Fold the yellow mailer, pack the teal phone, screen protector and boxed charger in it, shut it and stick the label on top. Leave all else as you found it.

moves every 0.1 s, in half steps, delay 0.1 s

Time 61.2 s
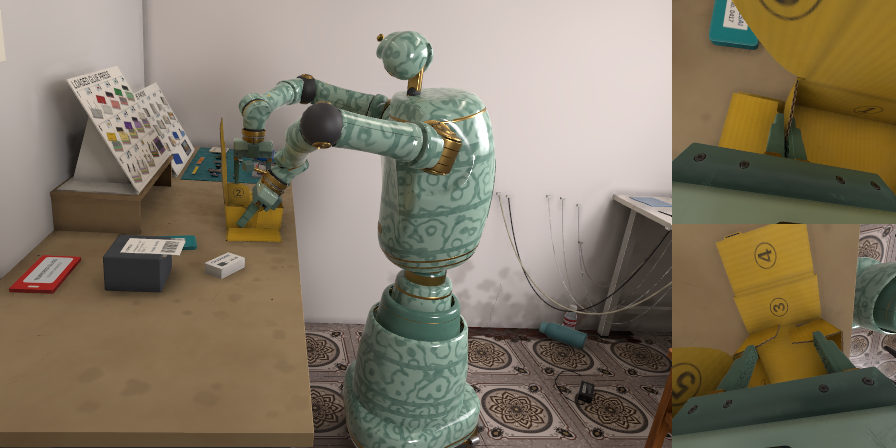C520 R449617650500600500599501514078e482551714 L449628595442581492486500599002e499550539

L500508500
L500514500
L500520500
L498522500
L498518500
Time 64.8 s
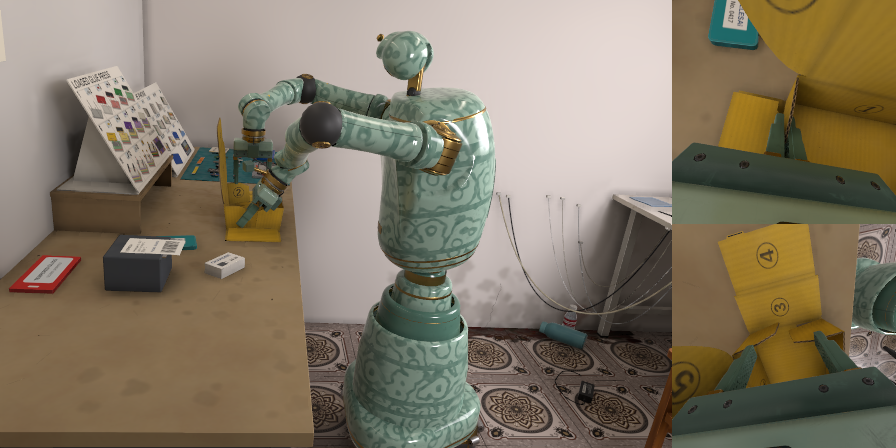C520 R449616650500600500599500514081e482551714 L449628596442581492486500599002e499550539

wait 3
L502500498
L502498496
hold
L500500498500498500500
hold
hold
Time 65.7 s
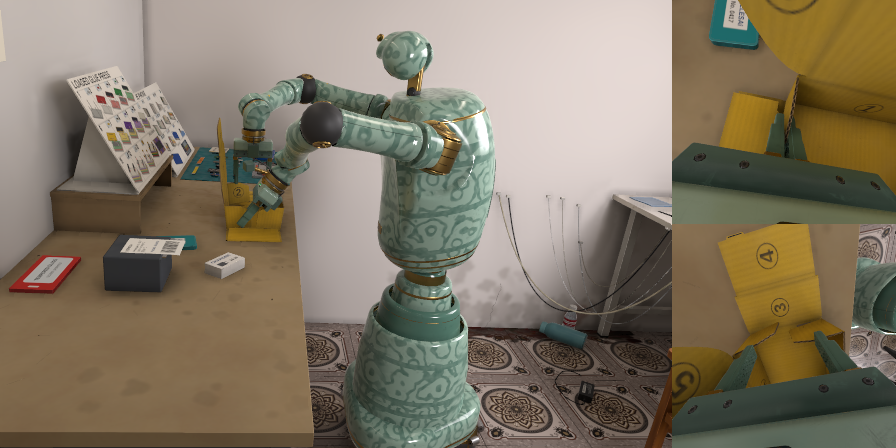C520 R449616650500600500599500514081e482551714 L450628595442581492487500599002e499550538

L500500498500498500507
hold
L500506498
L500514498
L500518498
L500520498
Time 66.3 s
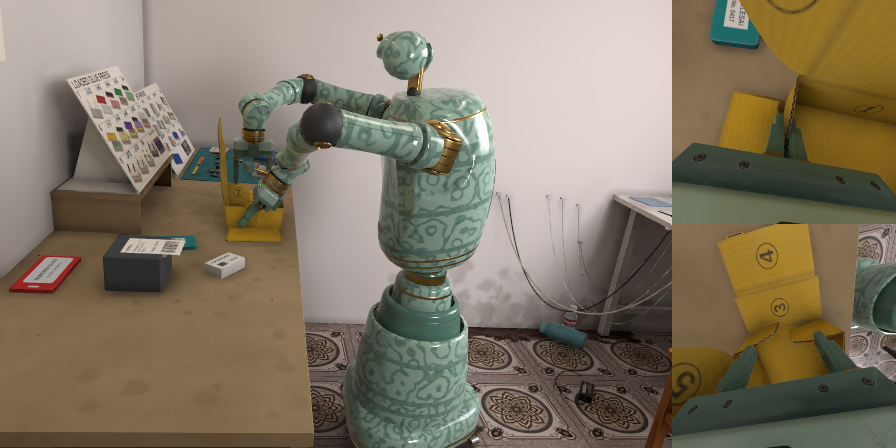C520 R450616650500600500599500514081e482551714 L450629595441580492486500599003e499550539

L498516498
L498516498
hold
hold
hold
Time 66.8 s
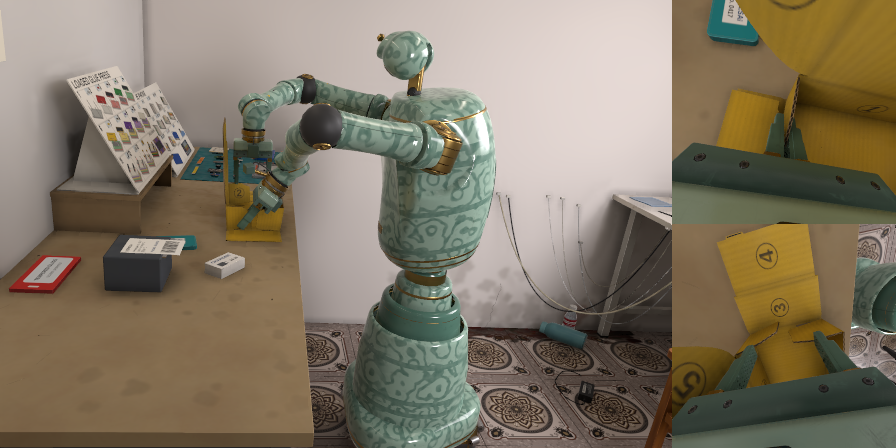C520 R449616650500600500599500514080e482551714 L450630596442581492486500599003e499551539

L498518496
L498520496
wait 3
L498522498
L498524498
hold
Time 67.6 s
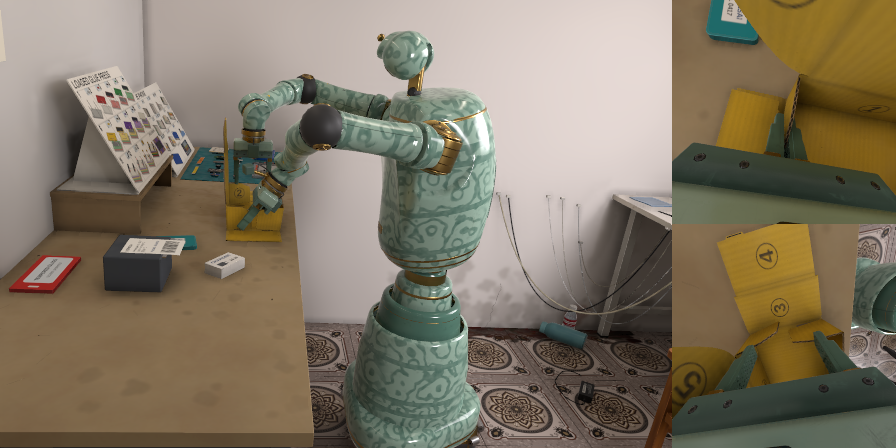C520 R450616650500600500599500514080e482551714 L450630596443582492486500599003e499551539

hold
hold
L498528496
L498532496
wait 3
R498506500500500500492 L502512498500500504511
R498508500 L506490500500500502500
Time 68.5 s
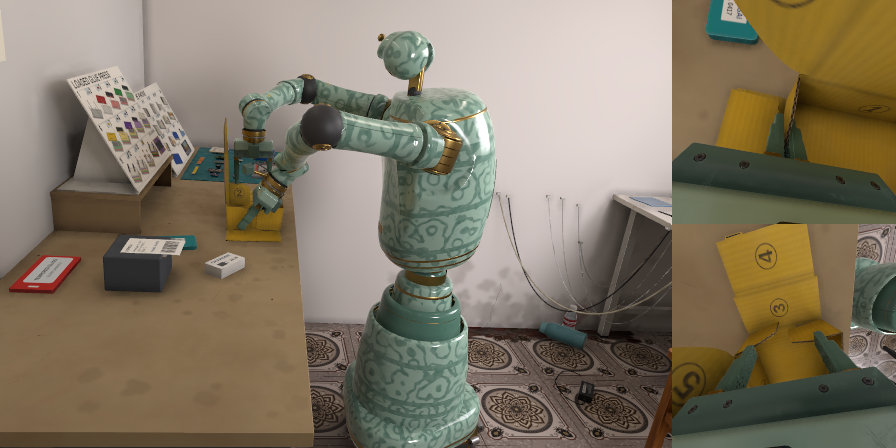C520 R450617650500600500599500514080e482551714 L450630596443582492486500599003e499551539

R502512502 L516458497498498498500
R504516500 L522422498500498494500
R506520500 L528416496505500484500
R506524502 L529426492510500475500
L523442484514500473500
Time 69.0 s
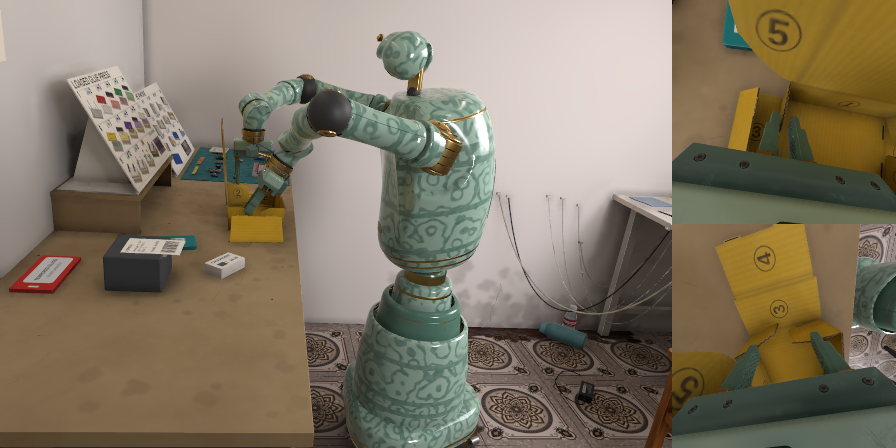C520 R449617650500600499599500514071e482551714 L455617595449586494486499599014e503542535

R506524502 L520458473516502473500
R506524502502498500500 L517478461518504473500
L514494451520504473500
L514502445520504475500
L514504443522504476500
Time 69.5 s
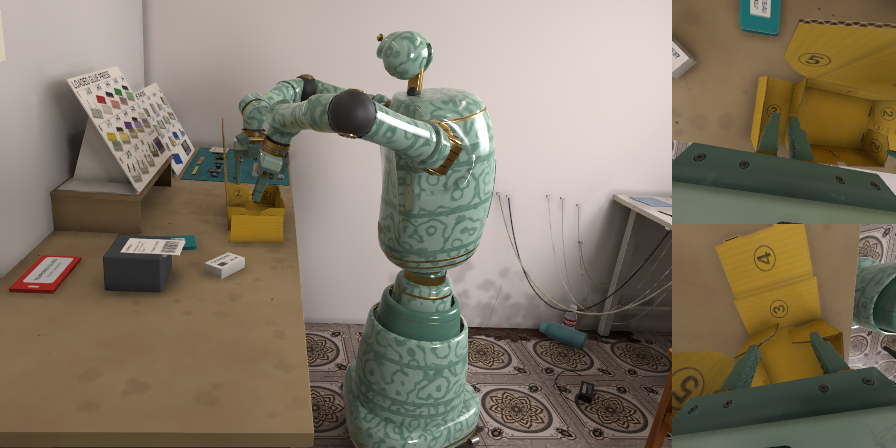C520 R449617650500600499599500515071e482551714 L461607586472596509487487598014e514541522

L512504443522504476500
L512502449520504477500
L506500470511502487500
L501500490
hold
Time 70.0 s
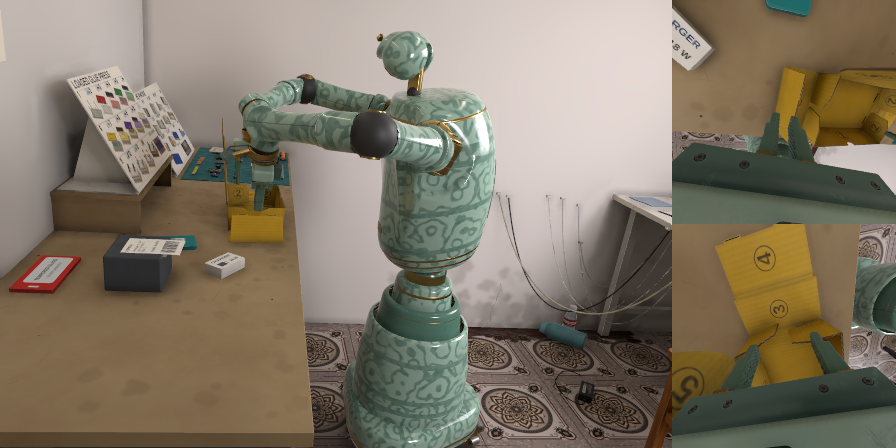C520 R450617650500600499599500515071e482551714 L464608573492596527486472595014e524548512

hold
R504524500502496500495 L502524500484500495486
R502524500502494500500 L504546500473498490500
L502556500469498490500
R502522500 L502560500469498492500
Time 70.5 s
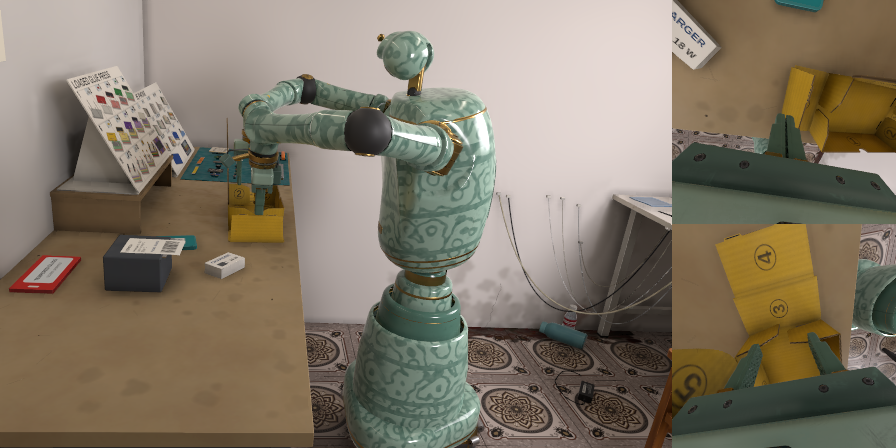C520 R450617650500600500599500516064e482551713 L465613573495598517485483597000e520547515

L500562500478498494500
R502522500500498498500 L500562502490498497500
L500554502496500500500
L498540504
L498526502
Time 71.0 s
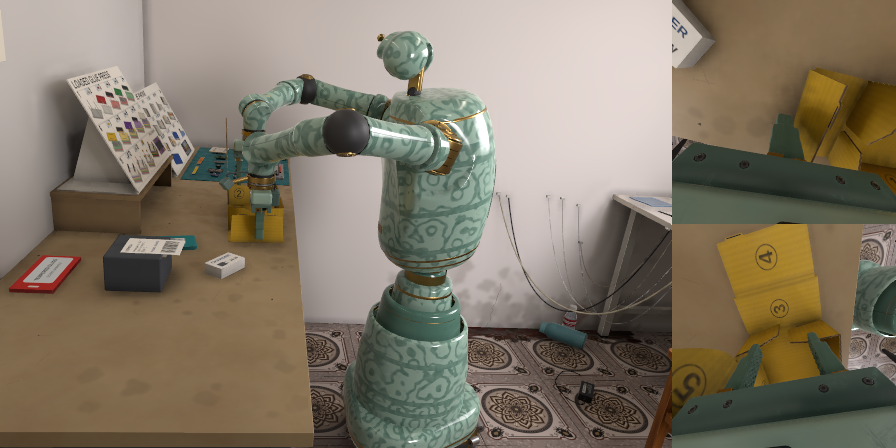C520 R450617649499600500599501517064e482551713 L465629573500600500483500599000e511550522

L498516504
L497508510
L497500516
L497496512
L498494506502500500500
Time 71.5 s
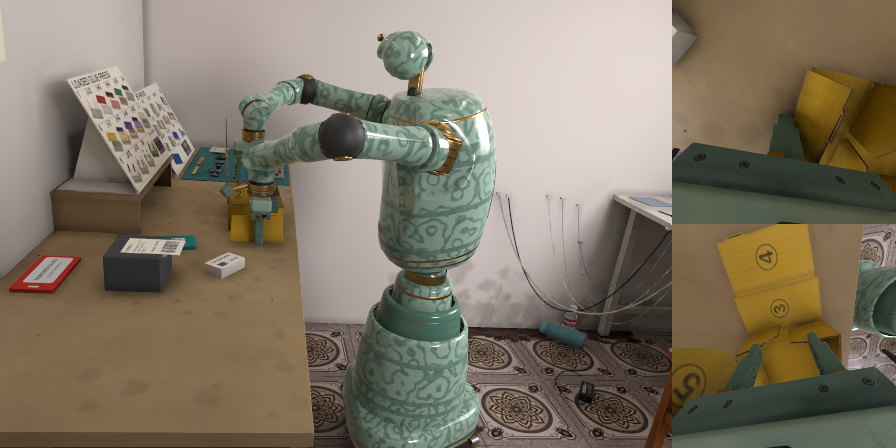C520 R449617649499600500599501517064e482551713 L465633575500600500483500599000e509552524

L498488506512500501500
L495484508524500504500
L497484512532500506500
L495482514536500507500
R502522502 L495482516538502507500
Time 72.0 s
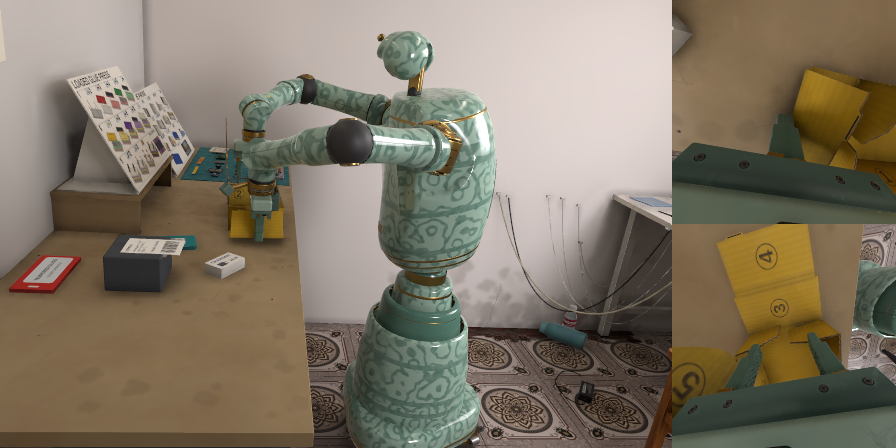C520 R450617649499600500599501517064e482551713 L465630576497599514483486597000e514555518

L494478520536502507500
L494472526528500504500
L491468535518500503500e502496498
L491470545504500502500
L488474549492500499500
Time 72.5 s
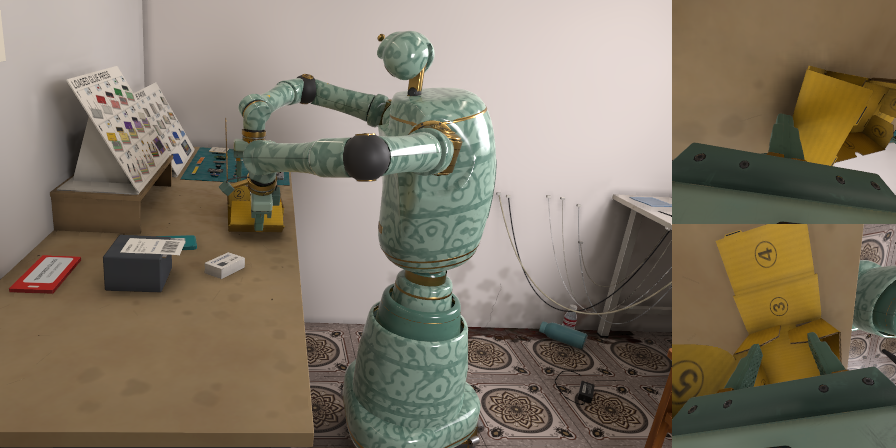C520 R450617649499600500599501517064e482551713 L464623580493591540484460590000e521558512

L491484543480502496500
L491496537472500494500
L492504531468500494500
L492498525470500496500
L497498514482500497500
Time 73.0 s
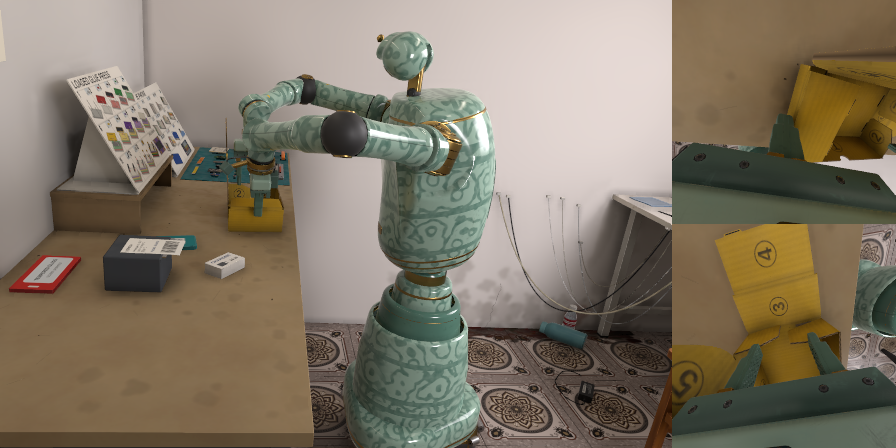C520 R450617649500600500599500517064e482552713 L462618591496598522483478596000e509550524

hold
L498502500
hold
L498502500502500500500
L499502490514500503500
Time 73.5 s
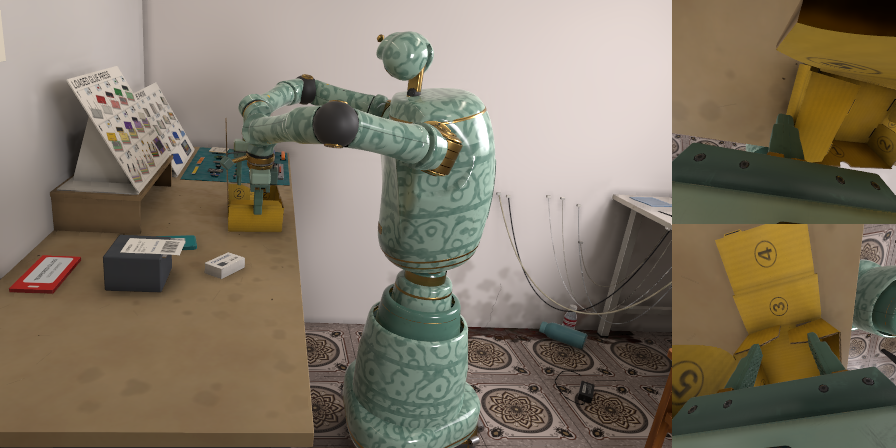C520 R450617649500600500598501517064e482552713 L462618592498599514483486598000e506547529

L498504478530500504500
L501504464536500507500
L505500456536500507500
L507490460535498509500
L505484466531498512500
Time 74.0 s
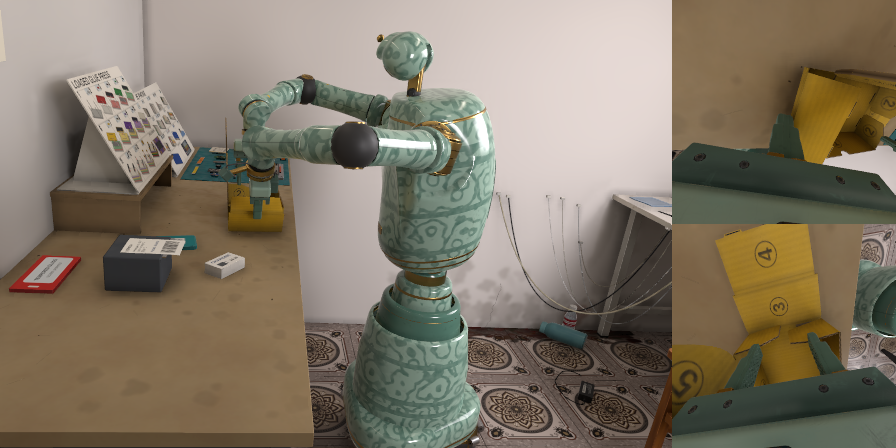C520 R450617649499600500598501517064e482551713 L462618585493592538484462591000e517556515

L502490480519498508500
hold
L498500502
hold
L498500500500500500540
